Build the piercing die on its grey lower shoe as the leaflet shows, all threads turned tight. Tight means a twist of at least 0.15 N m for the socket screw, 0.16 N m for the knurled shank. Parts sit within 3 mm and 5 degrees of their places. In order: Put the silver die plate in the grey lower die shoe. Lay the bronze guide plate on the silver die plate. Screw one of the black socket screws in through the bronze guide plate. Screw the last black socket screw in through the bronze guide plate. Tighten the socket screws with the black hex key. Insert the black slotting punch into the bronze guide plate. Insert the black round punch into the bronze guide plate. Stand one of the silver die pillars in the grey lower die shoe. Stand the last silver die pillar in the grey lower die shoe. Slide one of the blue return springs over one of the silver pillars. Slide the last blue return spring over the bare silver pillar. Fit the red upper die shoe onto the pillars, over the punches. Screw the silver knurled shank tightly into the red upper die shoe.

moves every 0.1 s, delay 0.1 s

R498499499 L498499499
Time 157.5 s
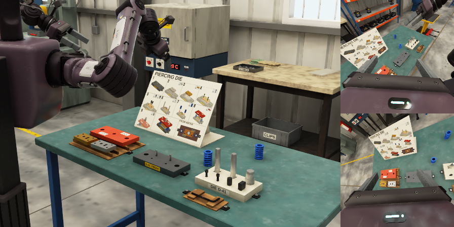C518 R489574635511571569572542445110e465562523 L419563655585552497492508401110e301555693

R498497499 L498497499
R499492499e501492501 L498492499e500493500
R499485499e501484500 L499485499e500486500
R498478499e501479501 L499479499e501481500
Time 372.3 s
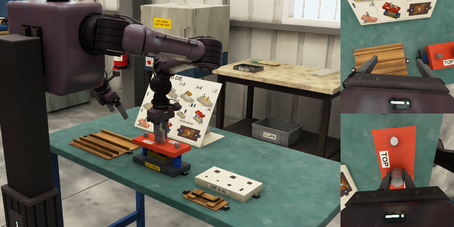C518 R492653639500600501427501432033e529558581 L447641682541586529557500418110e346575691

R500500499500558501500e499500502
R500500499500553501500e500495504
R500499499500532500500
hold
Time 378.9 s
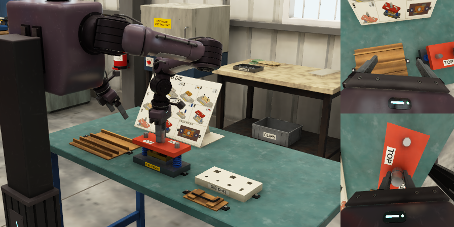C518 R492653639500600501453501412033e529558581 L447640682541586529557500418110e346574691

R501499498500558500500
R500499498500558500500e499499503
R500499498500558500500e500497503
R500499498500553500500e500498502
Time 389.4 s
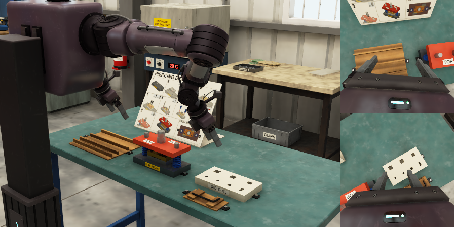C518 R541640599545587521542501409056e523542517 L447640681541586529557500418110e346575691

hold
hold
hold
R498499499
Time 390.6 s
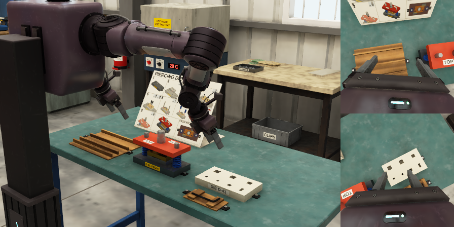C518 R542641598545587522544500410056e522543515 L447640681541586529557500418110e346575691

hold
hold
hold
hold
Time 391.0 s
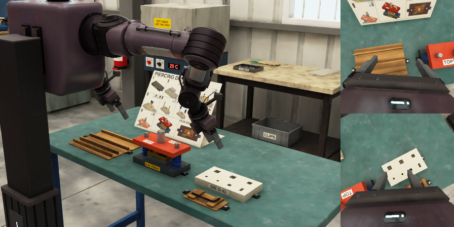C518 R541641598545587522544500410056e522543515 L447640681541586529557500418110e346575691

done
